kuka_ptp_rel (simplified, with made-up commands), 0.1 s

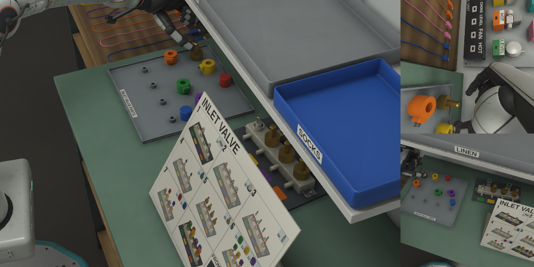R joints -43 27 86 -72 36 12, 709 405 81, 57 -42 -71, 61 79 2, 44, tips 21 21 176, 22 111 178, 9 62 105, -14 57 94, -30 56 84. Torso joints 320. Base. Camera 407 -1131 1130, 14 72 -68, 98 -22 -3

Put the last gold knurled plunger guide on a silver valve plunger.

PTP_REL {A1 -0.02, A2 0.16, A3 0.21, A4 -0.51, A5 -0.18, A6 0.71}
GRIP(40.8)
SET_thumb({thumb_x 0.0, thumb_y 3.9, thumb_z 0.0})
SET_index({index_x -0.5, index_y -3.0, index_z 0.0})
